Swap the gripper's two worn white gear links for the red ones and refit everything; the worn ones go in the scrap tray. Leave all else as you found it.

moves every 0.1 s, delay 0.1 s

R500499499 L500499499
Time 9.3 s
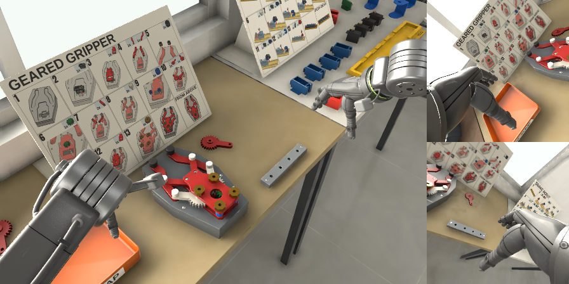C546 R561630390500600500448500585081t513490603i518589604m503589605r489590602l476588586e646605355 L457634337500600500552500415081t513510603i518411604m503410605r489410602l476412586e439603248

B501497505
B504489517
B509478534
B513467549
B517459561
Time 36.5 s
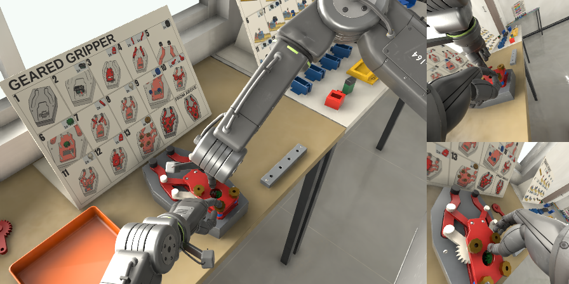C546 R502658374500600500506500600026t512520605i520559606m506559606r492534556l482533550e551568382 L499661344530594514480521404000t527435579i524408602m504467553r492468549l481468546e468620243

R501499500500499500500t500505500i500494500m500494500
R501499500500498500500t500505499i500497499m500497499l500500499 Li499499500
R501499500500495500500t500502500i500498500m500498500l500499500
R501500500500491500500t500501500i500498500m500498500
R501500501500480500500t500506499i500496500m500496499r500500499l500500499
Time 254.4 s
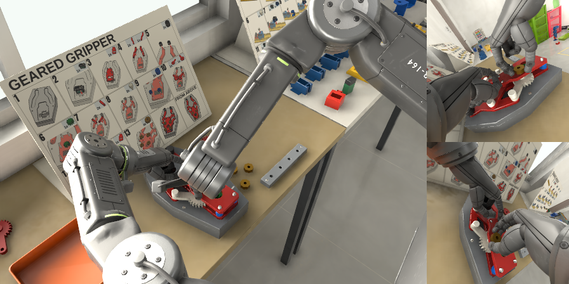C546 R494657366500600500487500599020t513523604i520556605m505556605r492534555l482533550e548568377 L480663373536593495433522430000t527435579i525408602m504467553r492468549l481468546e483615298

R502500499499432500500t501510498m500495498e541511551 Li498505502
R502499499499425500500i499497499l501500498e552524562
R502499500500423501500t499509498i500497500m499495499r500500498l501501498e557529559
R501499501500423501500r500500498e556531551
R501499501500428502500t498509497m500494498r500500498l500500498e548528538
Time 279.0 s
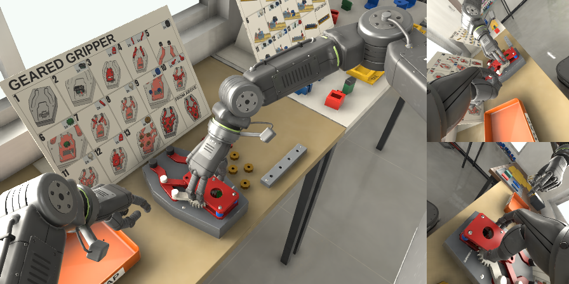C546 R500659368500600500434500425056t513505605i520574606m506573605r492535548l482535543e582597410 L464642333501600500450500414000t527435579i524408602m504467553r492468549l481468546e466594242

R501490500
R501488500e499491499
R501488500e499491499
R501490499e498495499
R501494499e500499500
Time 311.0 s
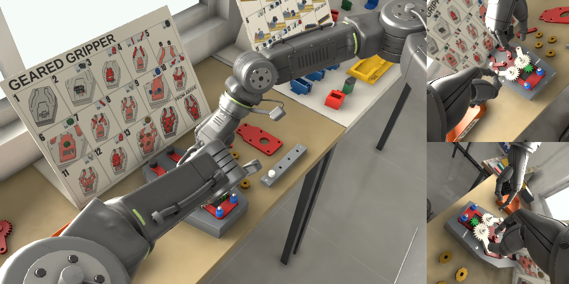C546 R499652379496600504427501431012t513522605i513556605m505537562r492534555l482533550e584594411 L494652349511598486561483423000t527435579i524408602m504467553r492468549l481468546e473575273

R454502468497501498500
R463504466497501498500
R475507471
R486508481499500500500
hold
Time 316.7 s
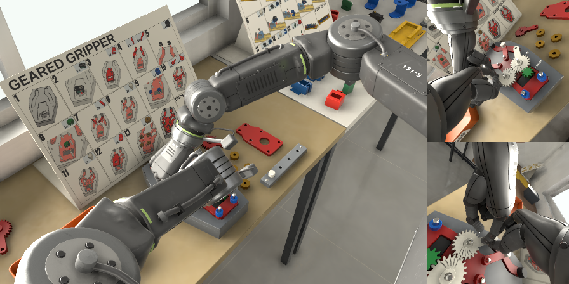C546 R482660367500600500427501432004t513527604i513549605m505538552r491536547l482535543e566598404 L494660355510599488561485422000t527435579i524408601m504467553r492468549l481468546e473581279

Rt503525490i505477489
Rt502517494i503485494r500501499 L501504499
Rt502513496i502490496 Li500504501
Rt501512496i501491497
Rt501510497i500492497 Li500503502
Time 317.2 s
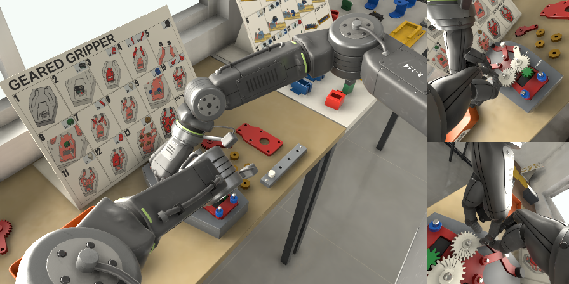C546 R482659367500600500427501431004t512527604i513550605m505538552r491537547l482536543e566598404 L494660355510599488561485422000t527435579i524408600m504467553r492468549l481468546e473582279

R500499499t502509497
Rt501508498i501493498
R500498500t501507498m500500501r500500501
R500497500i501494498r500499501l500499501 Li501503502
R500495500t501507498m500500502 Li501504502
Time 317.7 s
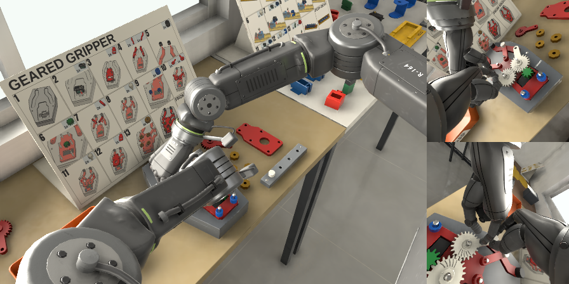C546 R482659367501600500427501431004t513527604i513550605m505538553r492536547l482535543e566598404 L494660355510599489561485422000t527435579i524408602m504467553r492468549l481468546e473581279

R500493499 Li501503502
R500491500t501506498r500500501
R500490500m500499501
R500490500i501494498l501500501 Li501501500
R500492500 Li501502501
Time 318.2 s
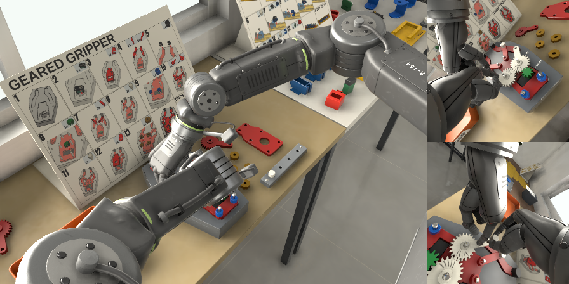C546 R482655367500600500427501432004t513527604i513550605m505537555r492536549l482535544e567596404 L494660354510599489561485422000t527435579i524408602m504467553r492468549l481468546e473581279

Li501501500
hold
R501500500 Li501502500
hold
Li500503501
R502496501
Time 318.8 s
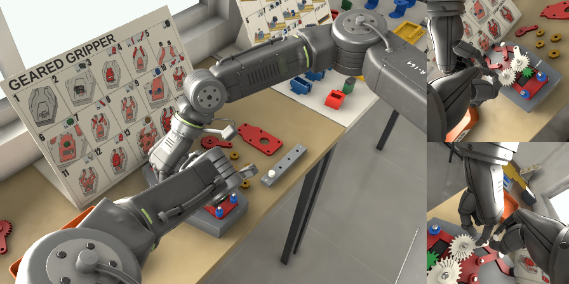C546 R482655367500600500427501431004t513527604i513550605m505537555r492536549l482535545e567596404 L494660355510599489561485422000t527435579i524407602m504467553r492468549l481468546e473581279

R506489502t501506499
R516485507
R530487515e531490513
R544490523i501495499m500500501 L501501499
R554493528t501508498i501494498 L501495499
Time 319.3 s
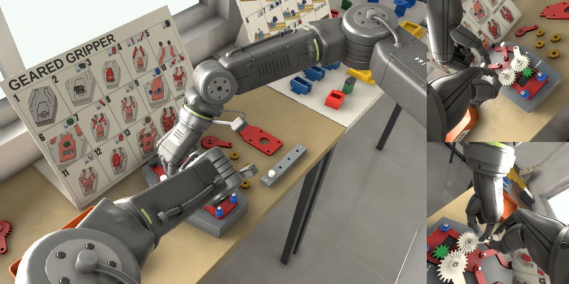C546 R490650371500600501427500432004t513527605i513550605m505537555r492536549l482535545e575593408 L494660355510599489561485422000t527435579i524407602m504467553r492468549l481468546e473581279

R558495529499500500500t501509497i501492497m500501499l500500499 L500488498e503489499
R557497528t501510497i501490497r500500499 L499480498499500500500e502486495
R554500525t501511497i501489497m500501498 L493474495501500501500i500499500e500484488
R550505523t502512496i502488496r500501499 L483472490504500503500i500498499
R550511524t502513496i502487495m500500499l500501499 L471472485507500505500
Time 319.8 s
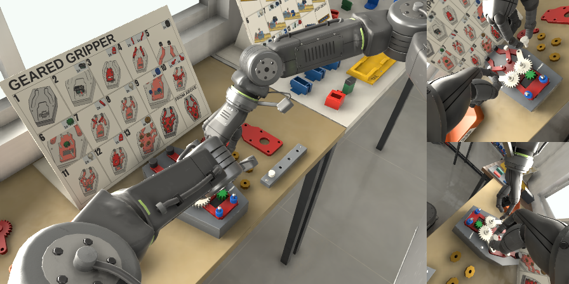C546 R511650382499600500427499432004t513528604i513550605m505538553r492536548l482535544e599594413 L492653354509599488561485422000t527435579i524409603m504467553r492468549l481468546e473577276

R554516526 L461471480509500507500
R558519528r500500499 L460473479508500507500
R561520529 L465477482507500506500
R562521530 L475485487505500504500
R560521530 L486492493
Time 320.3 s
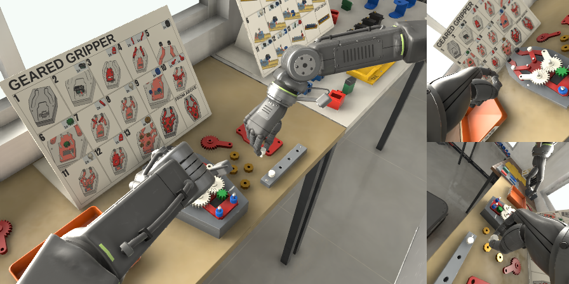C546 R533657394499600500427499432004t513528604i513550605m505538553r492536547l482536543e622600411 L477643347501600499562499421000t527435579i524408602m504467553r492468549l481468546e470574260

R551522525
R535523516
R519519508
R507513502t501511497i502490497
Rt501507498i501494498
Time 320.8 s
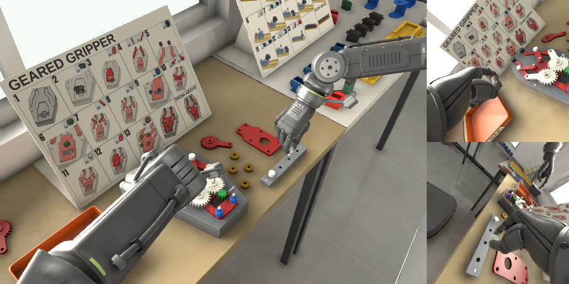C546 R547665401500600499427499432004t513527604i513550605m505538553r492536547l482536543e633602408 L476643347500600500562500421000t527435579i524408602m504467553r492468549l481468546e470574258

Rt501506498i501495498m500500501r500500501l500499501
R501499499
Rm500499502r500499502
R501499499t501506499l501500501
R501501500497500504500
R502503501494500507500
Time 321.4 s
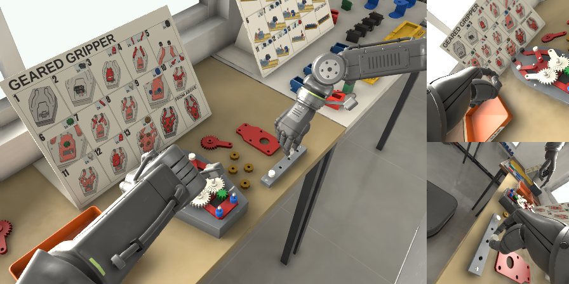C546 R547666401499600499427499432004t513527605i513551605m506537555r492535549l482535544e633602408 L476643346500600500562500421000t527435579i524408602m504467553r492468549l481468546e470574258

R502505501493500507500
R502505500495499505500
R501504499497494503500
R500503499499487501500
R499502499500482500500e481499508
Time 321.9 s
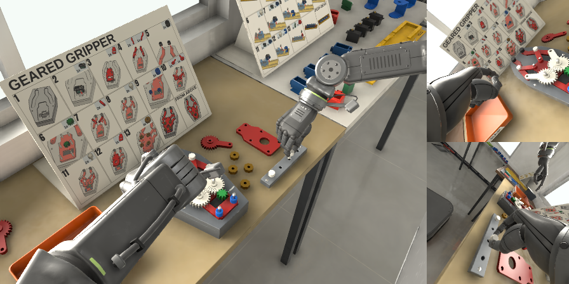C546 R547667401493599492431489428004t513527605i513551605m506537555r492535549l482535544e633603408 L476643346500600500562500421000t527435579i524408602m504467553r492468549l481468546e470574258

R499502499500481500500
R499502499500492500500
R500502499500505500500
R501502499500515500500t501508498i501494499
R501502498500519500500t500506498i500495499
